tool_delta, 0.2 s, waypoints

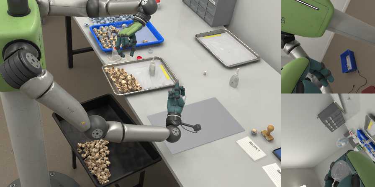R 249 959 1188, -10 -86 49, 31 45 84, 12, tips 10 5 124, 19 31 102, 6 32 74, -10 41 59, -22 41 54. L 16 883 1272, 11 87 -48, 92 9 37, 26, tips 15 -27 125, 24 -67 125, 6 -68 126, -10 -40 66, -21 -40 60. Camera 1233, 5 65 75, 100 -8 0

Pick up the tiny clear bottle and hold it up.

R500500500500500500499t500500500i500499498m500501497r500500500l500500500 L500500500500500500499t500500500i500500500m500500500r500500500l499500499
